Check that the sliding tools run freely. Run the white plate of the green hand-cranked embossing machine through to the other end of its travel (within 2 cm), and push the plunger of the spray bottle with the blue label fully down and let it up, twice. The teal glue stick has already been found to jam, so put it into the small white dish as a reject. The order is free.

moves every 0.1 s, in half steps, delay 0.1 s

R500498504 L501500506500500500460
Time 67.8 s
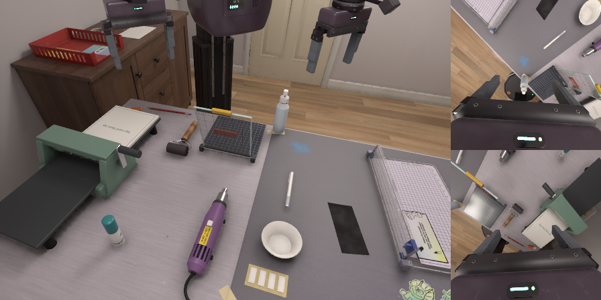C542 R455567396500600500412500453110e417487462 L564571404500600500412500453110e567501483

L499504510500502500460
L494508517500506500460
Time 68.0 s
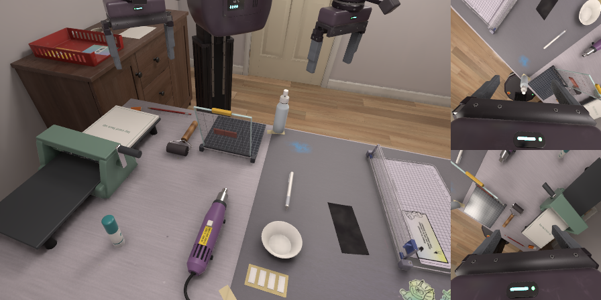C542 R455567396500600500412500453110e417487462 L564571405500600500411500454108e568501483

L488514532500512500460
L481524546500520500460
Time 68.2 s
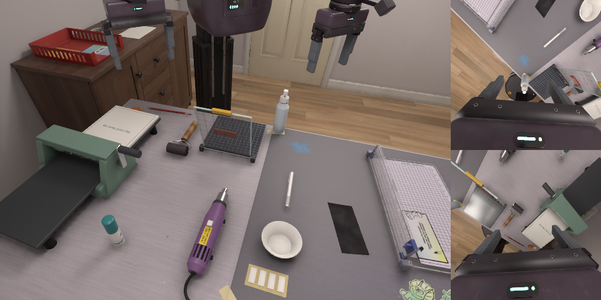C542 R455567396500600500412500453110e417487462 L562573407500600500409500458079e572500485

L474530557500528500460
L469534562500530500460
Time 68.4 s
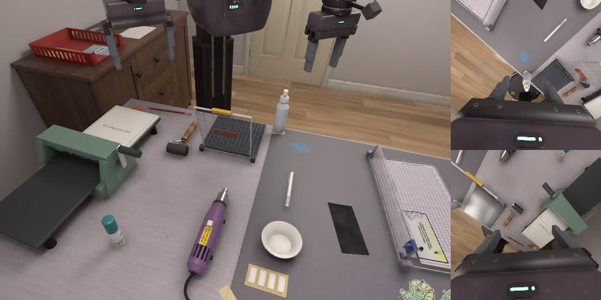C542 R455567396500600500412500453110e417487462 L560576412500600500407500464060e575499486

L467536562498532502460
L467536564500532502461e537496520
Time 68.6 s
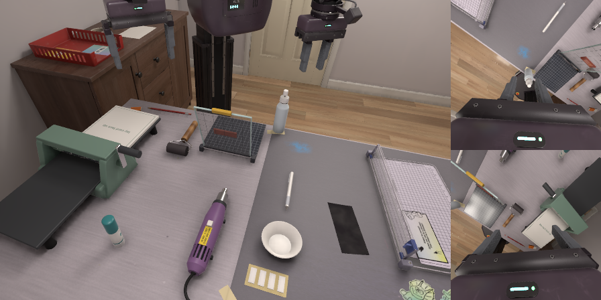C542 R455567396500600500412500453110e417487462 L556581420500600500402500479024e584498490

L469534562500530500500
L472532556500528500500
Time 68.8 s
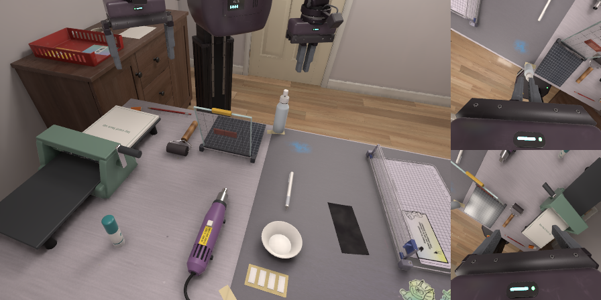C542 R455567396500600500412500453110e417487462 L552585427500600500400500491000e588497493

L477526545500522502500
L488516532500514500500
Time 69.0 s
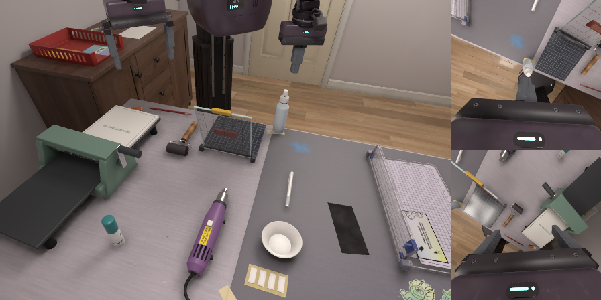C542 R455567396500600500412500453110e417487462 L550587431500600500400500498000e589497493

L494508517500508500500
hold
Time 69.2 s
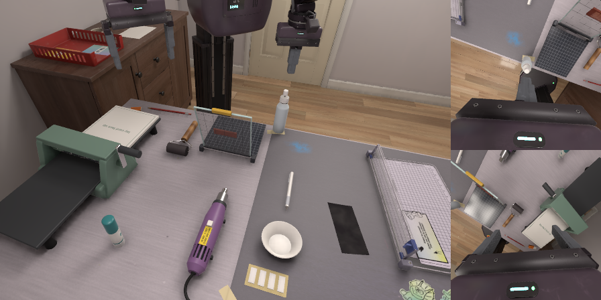C542 R455567396500600500412500453110e417487462 L549589433500600499400500503000e591498494

hold
L500498504
hold
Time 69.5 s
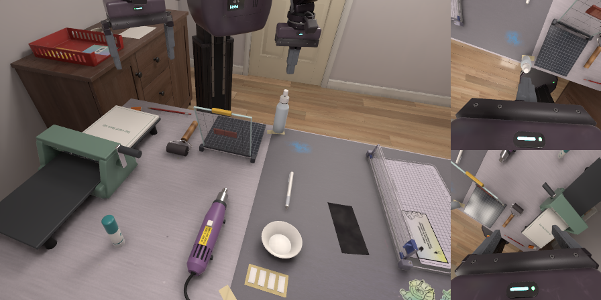C542 R455567396500600500412500453110e417487462 L548589434500600500400500503000e591498494

hold
L503498506
hold
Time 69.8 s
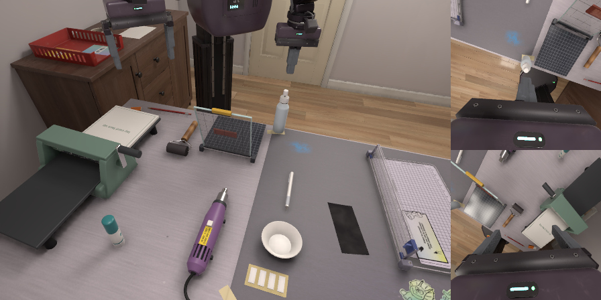C542 R455567396500600500412500453110e417487462 L549589434500600500400500503000e591498494

L500498504
L500498504
hold
L500500504
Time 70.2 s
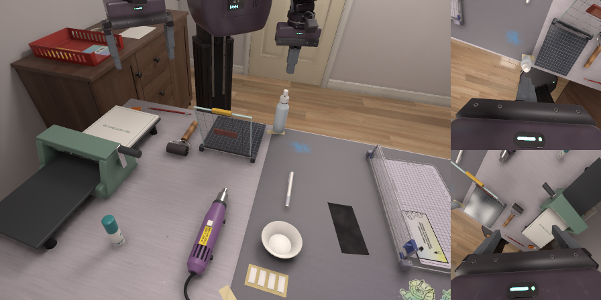C542 R455567396500600500412500453110e417487462 L549589434500600500400500503000e591498494

L500508502
L500520502
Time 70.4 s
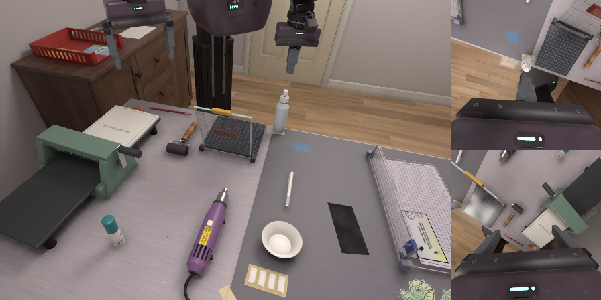C542 R455567396500600500412500453110e417487462 L549590434500600500400500503000e591498494

L500536500
L500548500e496522480
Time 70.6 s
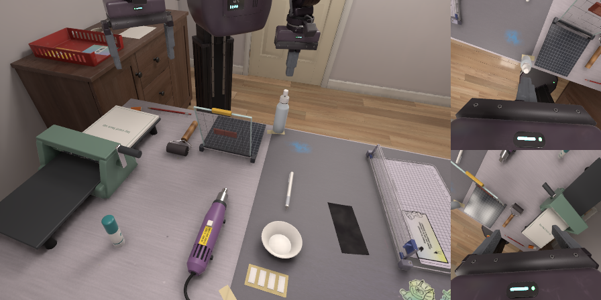C542 R455567396500600500412500453110e417487462 L548592434500600500400500503000e591499493

L500548500e496522482
L500542502e496522482
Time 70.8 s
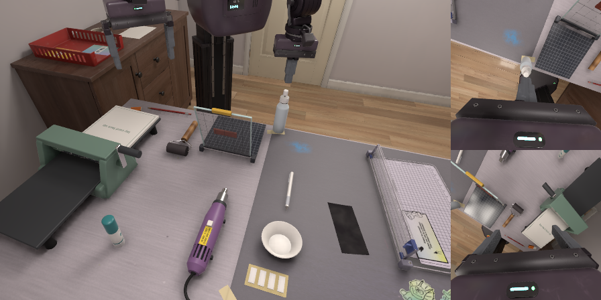C542 R455567396500600500412500453110e417487462 L548599433500600500400500503000e591502490

L500536502
L500532504
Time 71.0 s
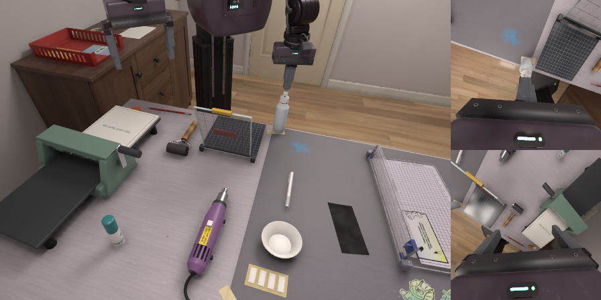C542 R455567396500600500412500453110e417487462 L548604433500600500400500503000e591504489

L500526504
L500524504
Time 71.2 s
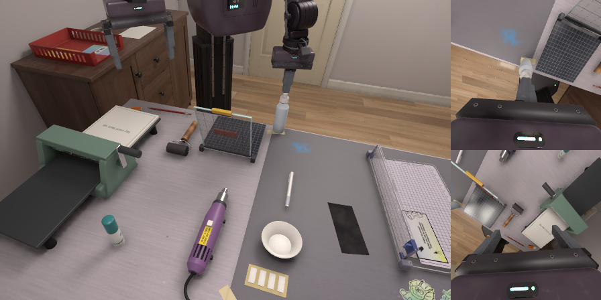C542 R455567396500600500412500453110e417487462 L548605433500600499400500503000e591505488

L502524504
hold
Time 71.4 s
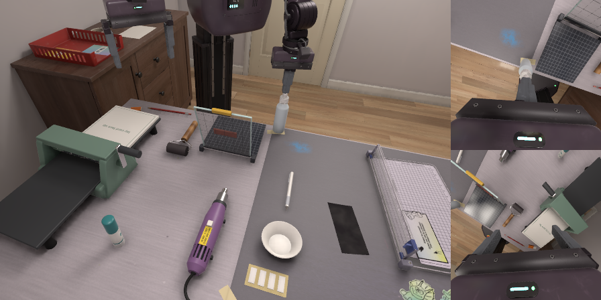C542 R455567397500600500412500453110e417487462 L548605433500600499400500503000e591506488

hold
hold
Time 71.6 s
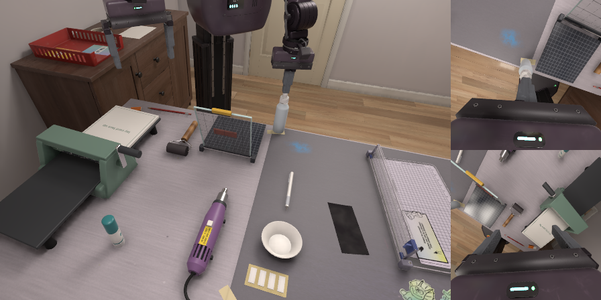C542 R455567396500600500412500453110e417487462 L548605433500600499400500503000e591506488

L503516506
L503506506
L501492506
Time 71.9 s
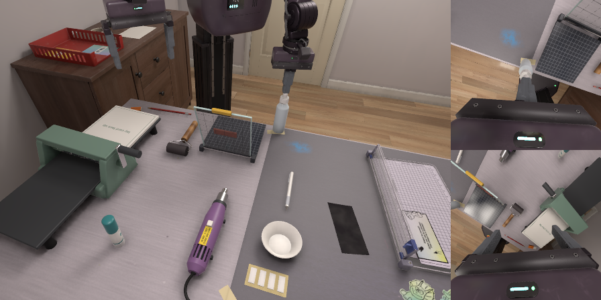C542 R455567396500600500412500453110e417487462 L548605433500600499400500503000e591506488

L501478506
L501476506
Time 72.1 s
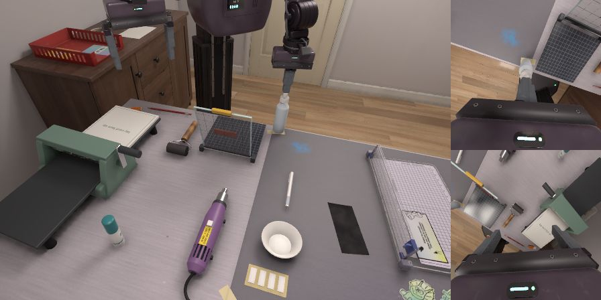C542 R455567396500600500412500453110e417487462 L548603433500600500400500503000e592505489

L500478504
L500486504
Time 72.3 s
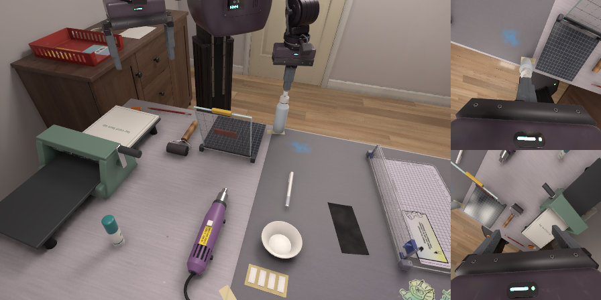C542 R455567396500600500412500453110e417487462 L548601433500600500400500503000e592504490

hold
hold
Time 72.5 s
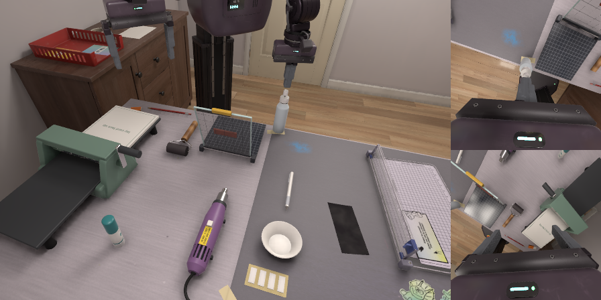C542 R455567396500600500412500453110e417487462 L548600433500600500400500503000e592503490

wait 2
L500506504
L500516504e493506493
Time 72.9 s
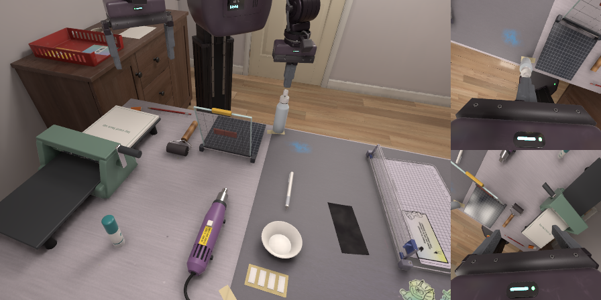C542 R455567396500600500412500453110e417487462 L548600433500600500400500503000e592504490

L500524502e493508491
L500528502
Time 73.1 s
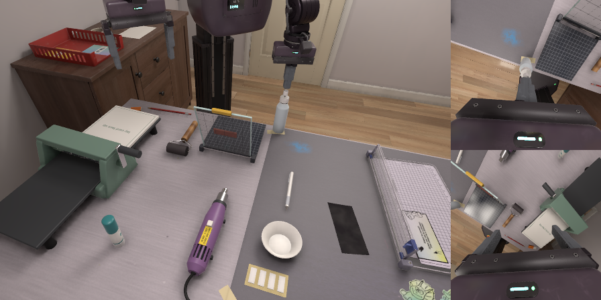C542 R455567396500600500412500453110e417487462 L548603433500600500400500504000e591504489

L502526502
L502524504
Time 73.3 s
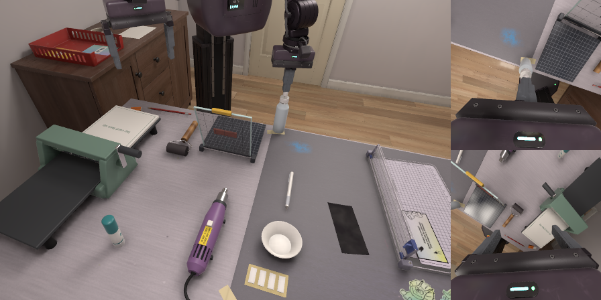C542 R455567396500600500412500453110e417487462 L548605433500600499400500503000e591505489

L502522504
L502522504
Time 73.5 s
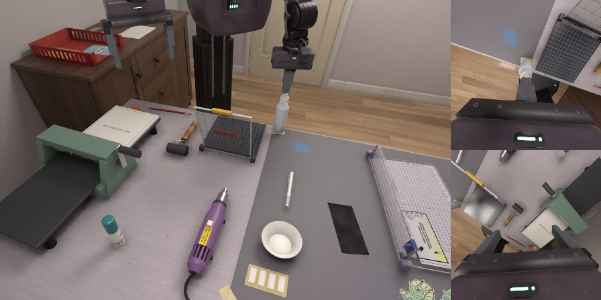C542 R455567397500600500412500453110e417487462 L548605433500600499400500503000e591506488

hold
hold
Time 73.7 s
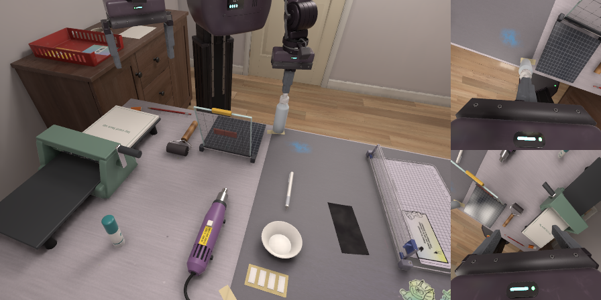C542 R455567396500600500412500453110e417487462 L548605433500600499400500503000e591506488

R499504494498494502460 L503510506
R496512486498488504460 L503498506
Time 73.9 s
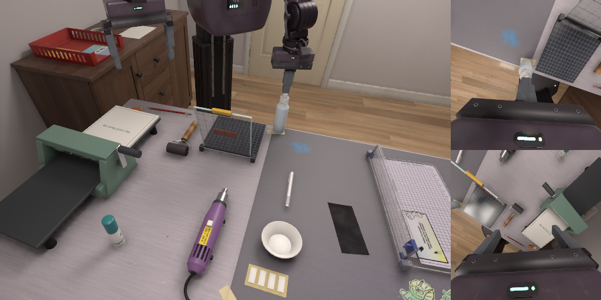C542 R455567396500600500412500453110e417487462 L548605433500600499400500503000e591506488

R493522477497482506460 L502480504
R491528471495474507500 L500462504
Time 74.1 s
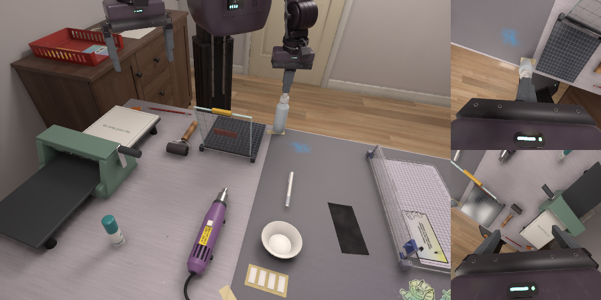C542 R454569394498600499415498447102e419487460 L548604433500600499400500503000e591505489

R488532467493468509460 L500442504
R488534467493468511464e517508470 L501422506500500500540e488462521
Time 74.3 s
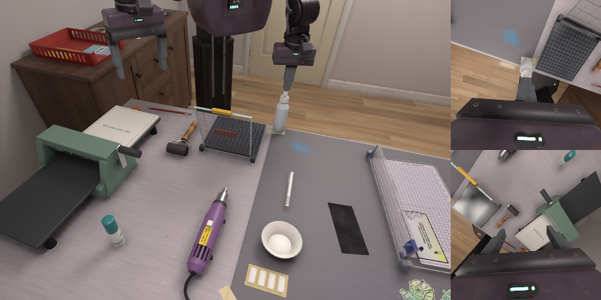C542 R453573390495600497422495438073e421487457 L548599433500600500400500503000e591502491

R488534465493468509500e514514466 L501414506500500500540e485456524
R488536463493468509500e510518467 L500416504500500500540e482462522
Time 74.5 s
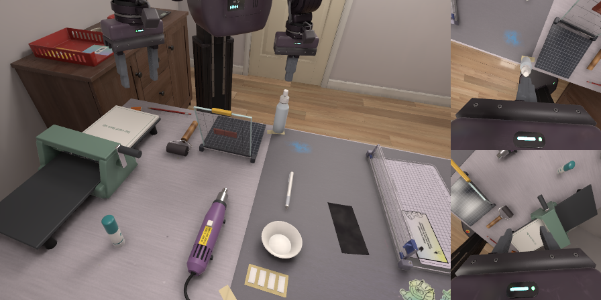C542 R452577385492599494430490429045e422489454 L548590433500600500400500503000e590497494

R488536463493468509500e508522465 L500438502500500500540
R490534463493468509500e508520469 L500464502500500500540
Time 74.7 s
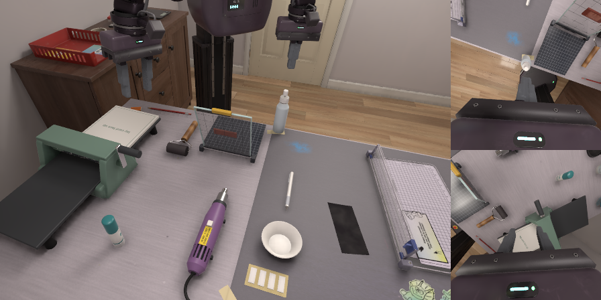C542 R450580382490599492438487423044e422490453 L548583434500600499400500503000e589495496

R492534463493468511500e508522469 L500482502500500500540
R492532467495470509500e504526469 L502494504500500500540
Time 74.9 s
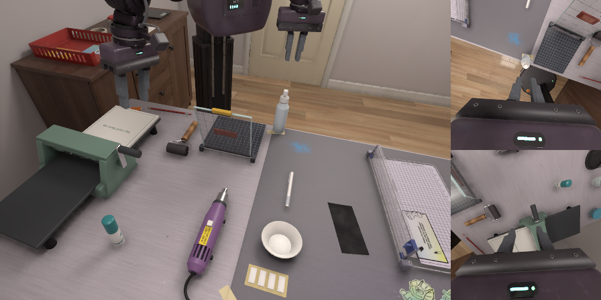C542 R449585376487598487451482415044e423493448 L548578433500600499400500503032e588492497

R493524477497478506500e503518477 L502500504500500500538
R494514487496486504500 L500500504
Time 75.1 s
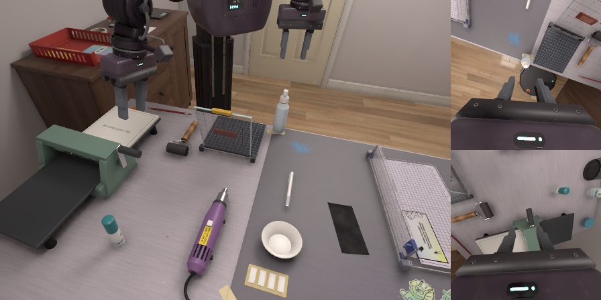C542 R448588373486598485459480411044e423495446 L548578433500600499400500503054e588492497

R497504494
hold
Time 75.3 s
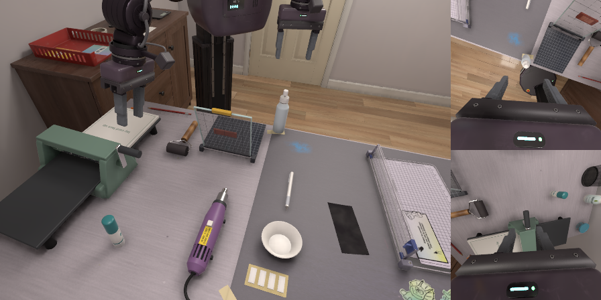C542 R447590371485597483465479409044e423496445 L548578433500600500400500503077e589492497

R500498504498500500500
R500498504
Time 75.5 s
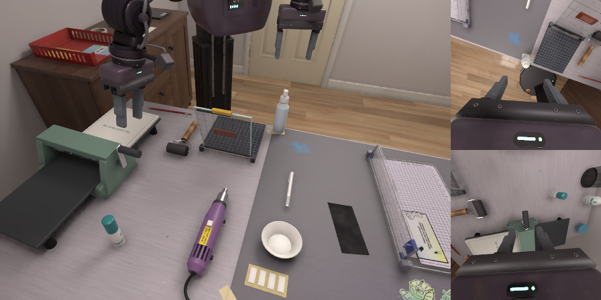C542 R447590371485597483466478409044e423496445 L548578433500600500400500503077e589492497

hold
hold
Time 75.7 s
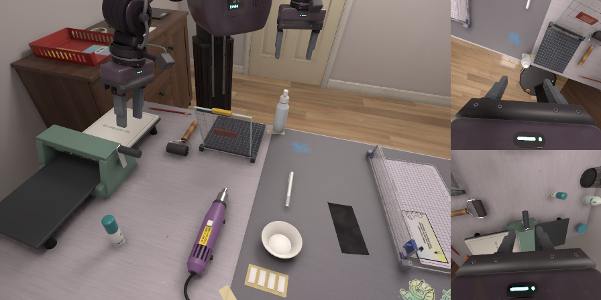C542 R447590371485597482466478409044e423496445 L548578433500600500400500503077e589492497

hold
R503496506
hold
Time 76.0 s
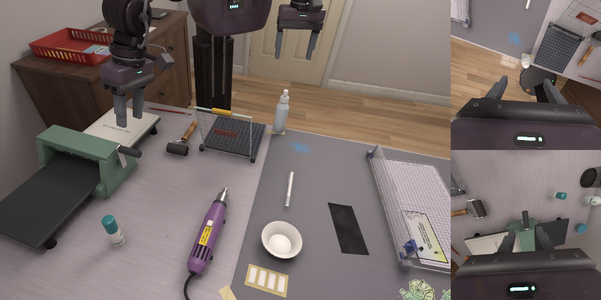C542 R447590371485597482466478409044e423496445 L548578433500600500400500503077e589492497

hold
hold
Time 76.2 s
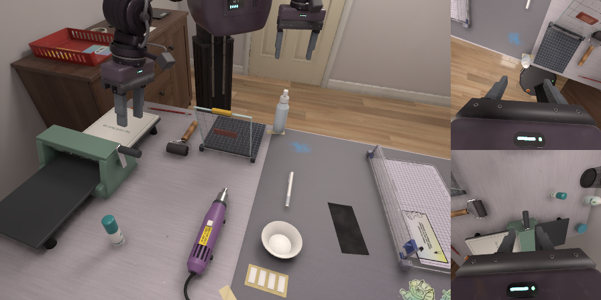C542 R447590371485597482466478409044e423495445 L548578433500600500400500503077e589492497

R498508502
R496520500
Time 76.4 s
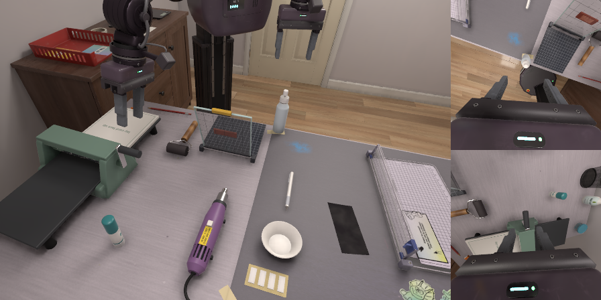C542 R447591371485597482466478409044e423496445 L548578433500600500400500503077e589492497

R494538497
R493552495500500500497
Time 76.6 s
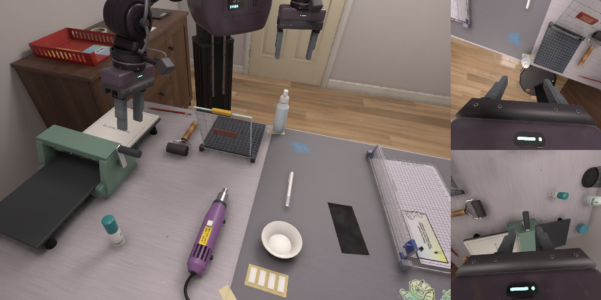C542 R446595371485597482466478409044e423498444 L548578433500600500400500503077e589492497

R493558493
R491554493
